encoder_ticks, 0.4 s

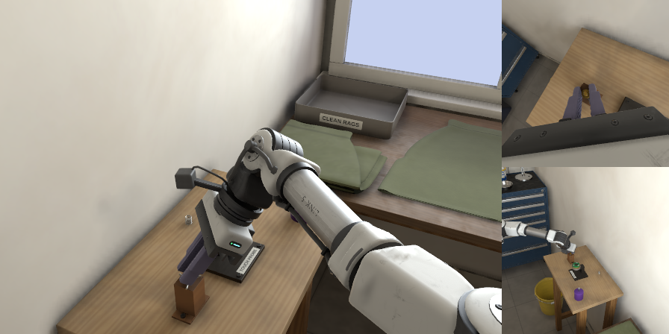R joints -77 100 87 115 114 84 -85, 751 227 931, 41 39 -82, 69 -72 0, 15. Torso joints 571. Camera 418 646 1451, 40 -74 -53, -88 -48 1
1175,3191,3038,3357,3343,3004,1082,15,571

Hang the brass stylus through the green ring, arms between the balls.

1174,3210,3009,3348,3313,3018,1097,9,571
